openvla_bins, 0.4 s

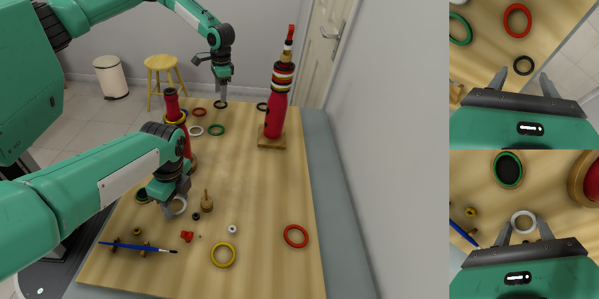R -121 137 607, 0 73 68, 42 -62 66, 55. L -15 -214 923, -2 73 69, -27 -66 70, 70. Base. Camera 542, 1 -73 -69

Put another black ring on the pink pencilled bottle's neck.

128 97 102 128 127 128 104 128 128 128 128 128 128 163 128 128 128
